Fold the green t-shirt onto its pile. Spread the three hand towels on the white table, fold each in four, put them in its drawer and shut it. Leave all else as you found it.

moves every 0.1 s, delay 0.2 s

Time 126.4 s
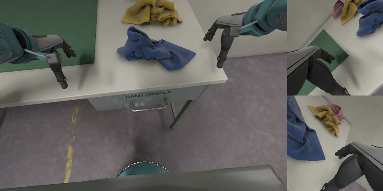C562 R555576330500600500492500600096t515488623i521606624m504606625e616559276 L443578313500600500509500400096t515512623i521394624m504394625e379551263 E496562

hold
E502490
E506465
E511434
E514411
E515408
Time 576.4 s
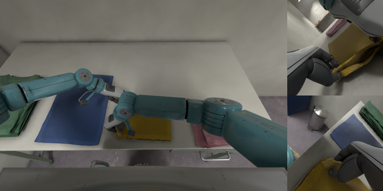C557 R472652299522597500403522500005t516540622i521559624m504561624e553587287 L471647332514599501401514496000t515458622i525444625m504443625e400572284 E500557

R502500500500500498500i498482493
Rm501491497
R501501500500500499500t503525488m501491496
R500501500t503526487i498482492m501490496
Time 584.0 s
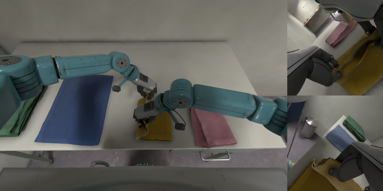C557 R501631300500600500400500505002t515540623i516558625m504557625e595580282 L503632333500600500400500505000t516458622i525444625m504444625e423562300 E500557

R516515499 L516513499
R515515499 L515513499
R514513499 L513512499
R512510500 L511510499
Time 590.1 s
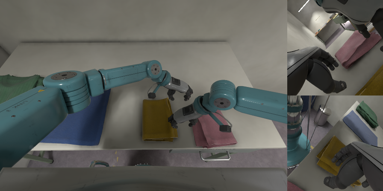C557 R541634298521598499402521505044t515517624i521576625m504576625e617567269 L541634331521598499402521505044t515482624i521424626m504423626e452571297 E500557

R503496509501514503500 L469495507499485501500
R504495510501514503500i500499500e506494495 L465494507499485502500t500499500e461480510
R505495512501514503500 L462493509499485502500e462475509
R505495513501514503500t500501500 L459493510499485501500i500501500m500501500
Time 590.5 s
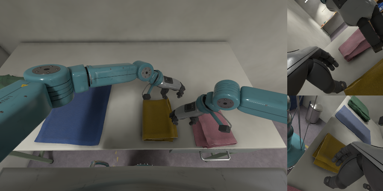C557 R542633301517598497404517520043t515518624i521576625m504576625e619567267 L531633333519598502403519488044t515483624i521424626m504424625e441568299 E500557

R505495514501514503500m500499500 L457493510499485501500
R505494515501514503500 L457493510499485502500t500499500i500501500
R504495516501514503500i500499500 L458494510498485502500
R504496516502514502500 L460496510498485502500
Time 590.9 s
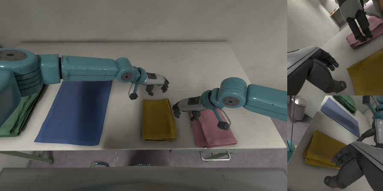C557 R544631306512599495409513540041t515519624i521575625m504575625e621565265 L514629338516598506407517467042t515482624i521425626m504425625e425559301 E500557

R503496517502515502500 L463497510499485502500
R502496519502515502500 L465497510499484502500
R501497522502514502500 L466498511499484501500
R501497525503514502500 L466499511499485501500
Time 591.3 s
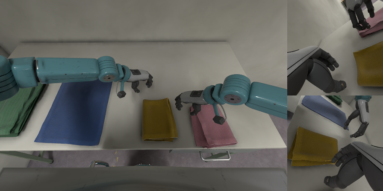C557 R545629314507600495420509559041t515519624i521574625m504575625e622565264 L497627342512599507417514447041t515481624i521426626m504425625e411558297 E500557

R502498528503514501500 L466499511499485501500e482500489
R502498531503514501500 L466499511499484501500
R501497533503514501500 L467499512499484501500
R501497534503515502500 L467499512499484501500
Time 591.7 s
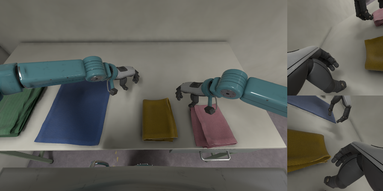C557 R546628325504600497433505575041t515519624i521574625m504575625e619567266 L482627347509599508431512429041t515481624i521426626m504425625e402560292 E500557

R501498534503515502500 L468499512499485501500
R501498534503514501500 L469499511499485501500
R501498532503514501500 L471500510499484501500
R501498531503515501500 L474499509499484501500
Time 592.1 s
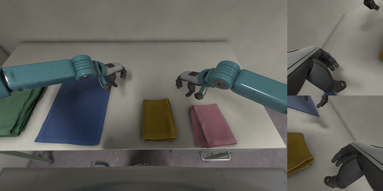C557 R546627339501600500451501587041t515519624i521574625m504575625e614571271 L468626352506599508449510415041t515481624i521426626m504425625e396561287 E500557

R501498527503515501500e486505512 L477499509499484501500
R500498524503514501500 L480499508499484501500e498499499
R501499519503514501500 L483500506499484501500
R500499515503513502500 L487499505499486501500
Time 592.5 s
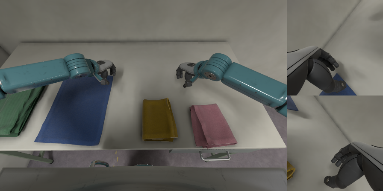C557 R546626352500600504471497596041t515519624i521574625m504575625e608574276 L457626355503600508470508405041t515481624i521426626m504425625e393562284 E500557

R500500508502509501500 L493500502499491501500
R500500503
hold
hold
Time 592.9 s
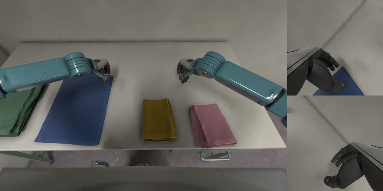C557 R546626357499600507486493599041t515519624i521574625m504575625e603576279 L452626357501600507487507401041t515481624i521426626m504425625e393562284 E500557

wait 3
L501500501
hold
L500500500
hold
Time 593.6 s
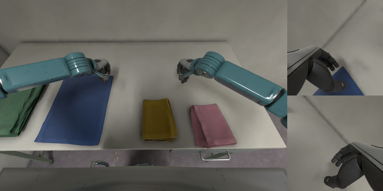C557 R546626357499600507486493599041t515519624i521574625m504575625e603576279 L453626357501600507487507401041t515481624i521426626m504425625e393562285 E500557

hold
B500502500
B500509500
B499520500
B499531500
B499541501
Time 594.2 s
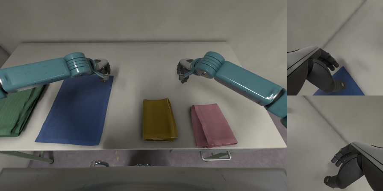C557 R546626357499600507486493599041t515519624i521574625m504575625e602576279 L452626357501600507487507401041t515481624i521426626m504425625e392562285 E500557

B499549501
B499555500
B499560500
B498564500
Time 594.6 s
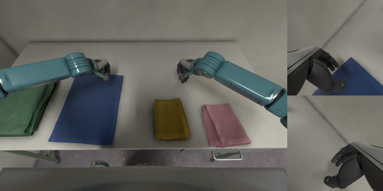C557 R546626357499600507486493599041t515519624i521574625m504575625e603576279 L452626357501600507487507401041t515481624i521426626m504425625e393562285 E500557

B498566501
B498566501
B499564500
B499561500
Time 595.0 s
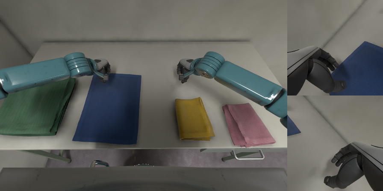C557 R546626357499600507486493599041t515519624i521574625m504575625e599576279 L453626357501600507487507401041t515481624i521426626m504425625e389562284 E500557

B499556500
B498549501
L501500500 B499541501
B499532500
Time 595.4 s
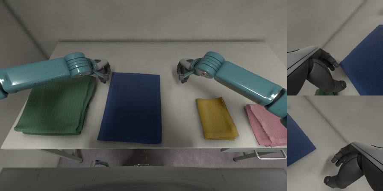C557 R546626357499600507486493599041t515519624i521574625m504575625e603576279 L453626357501600507487507401041t515481624i521426626m504425625e394562285 E500557

B499522500
B500511500
hold
hold
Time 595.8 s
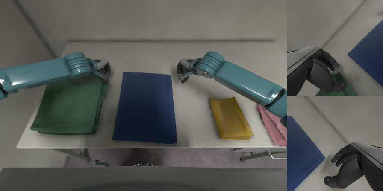C557 R546626357499600507486493599041t515519624i521574625m504575625e604576279 L453626357501600507487507401041t515481624i521426626m504425625e394562284 E500557

hold
hold
hold
hold
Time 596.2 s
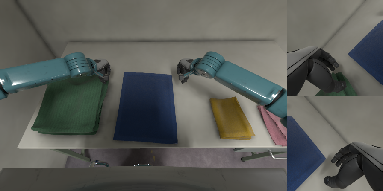C557 R546626357499600507486493599041t515519624i521574625m504575625e603576279 L453626357501600507487507401041t515481624i521426626m504425625e393562285 E500557

hold
R497505507499502500500 L507505509
R493511515498505500500 L515511518499500500500
R490516521498506500500 L523516526
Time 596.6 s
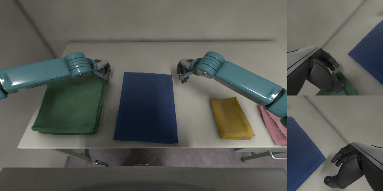C557 R546626357499600507486493599041t515519624i521574625m504575625e603576279 L453626357501600507487507401041t515481624i521426626m504425625e393562285 E500557

R489518524498506500500 L526518531499499500500
R488519526498506500500 L527519533
R488521526499506500500 L527520532
R489521524499505500500 L525521529500500500500
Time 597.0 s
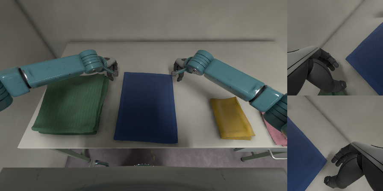C557 R543631364499600504492496600041t515519624i521574625m504575625e593578284 L460631365501600505487505401041t515481624i521426626m504425625e406566292 E500557

R491520520499505499500 L522520525
R493518514499505499500 L515518518500500500500
R495516508499504500500 L508517511500499501500
R497516505 L504517506
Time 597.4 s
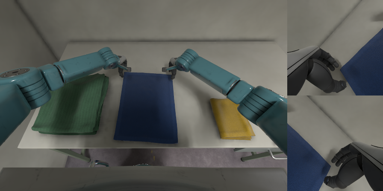C557 R538641375500600501502499600041t515519624i521574625m504575625e578579290 L471640379501600504487504401041t515481624i521426626m504425625e427569298 E500557

R498516504 L503516503
R498515503 L502515503
R498514502 L501514503
R499511501 L501512502500500500500
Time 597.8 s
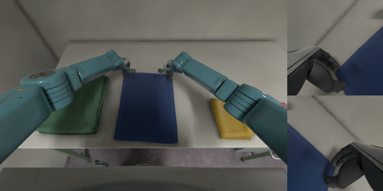C557 R536648378500600499505501600041t515519624i521574625m504575625e570580292 L474647383500600503488503401041t515481624i521426626m504425625e439571298 E500557

R500508500 L500509500
R500505500 Le518499498
hold
hold
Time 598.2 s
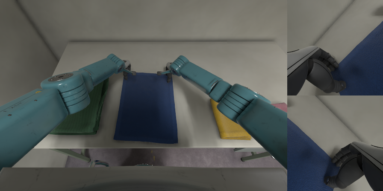C557 R536652378500600500505500600041t515519624i521574625m504575625e566580292 L474652383501600503488503401041t515481624i521426626m504425625e451572296 E500557

Lt501500500
Rt500503500i500498500m500498500 Lt501498500i500502500m500502500
Rt501506499i500496499 L500504499t501495499i500505499m500502499
Rt501514498i500491499m500495499 L500504498499500500500t501488498i500509498m500504499
Rt502524494i499485497m500492498 Lt502478495i500514497m500507498
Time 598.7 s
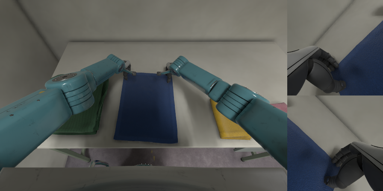C557 R536652379500600500505500600040t515519624i521574625m504574625e566580293 L474652384500600503488503401040t515481624i521426626m504426625e453572296 E500557

Rt502524493i499485496m500491498 Lt503476494i500515496m500508498
Rt501513497i500491498 L499503500t502484496m500507499
Rt500501501i500498500m500497500 Lt500496500i500504500
Rt499497502i500500501m500499501 Lt500502501i500500501m500502501
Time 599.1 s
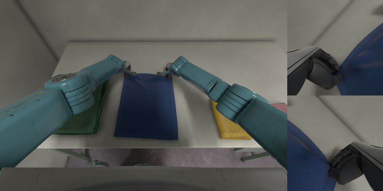C557 R536653378500600500505500600007t516541620i520560623m504565623e566580292 L474653383500600502488502401009t517461620i521441622m504433623e453572296 E500557

Rt499495502i500501501 L499501500t499503501i500499501e494502501
Rt499492502i500503501m500501501 L499501499t499507502i500496501m500499501
Rt499490503i500506502m500502501 L499501499499500500500t499510503i500494502m500498501
Rt499490502 Lt499510503i500493502
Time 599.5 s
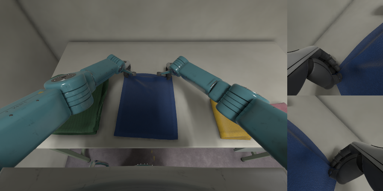C557 R536652379500600500505500600008t516539621i521560624m504564624e566580293 L474652383500600503488503401009t516462621i521441623m504436624e452572296 E500557

Rt500491502i501506501m500503501 Lt499509502m500498501
Rt500492502i501505501 Lt500508502i500495501
Ri501505501m500502501 Lm500499501
Rt500495501 Lt500506501
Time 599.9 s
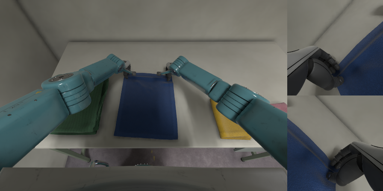C557 R536652379500600500505500600022t515529624i521565625m504566625e566580293 L474652383500600502488502401021t515471624i521435625m504434625e451572297 E500557

Le502504497
Lt500504501
Rt500498500i500502500
Rt500502500i500499500m500498500 Lt500499500i500502500m500502500
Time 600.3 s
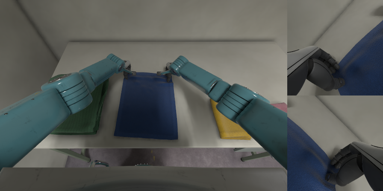C557 R536652379500600500505500600026t515526625i522567626m504567625e566580293 L475652383501600502488502401027t515475624i521433626m504433626e451573296 E500557

Rt500507498i499496499 Lt501493499i500505499m500503499
Rt501515496i499491497m500496498 Lt502484496i500510497m500506498
Rt502525492i499485495m500493497 L499503500t503475492i499515495m500508497e511495501
Rt503527489i499482493m500491496 L499502500t503473489i499516494m500509496e520488502
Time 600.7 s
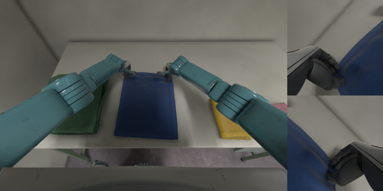C557 R536652379500600500505500600021t515529624i521565625m504565625e566580293 L475652383501600502488502401022t515472624i521436625m504435625e451573296 E500557

Ri500487495 L499500501t502479491i499514495m500508497e509494501
Rt502518492i500487496m501494499 Li500514495m500507498e492505499
Rt502518492m501494499 L499501500
Ri499486495 Lt502483492i500513495
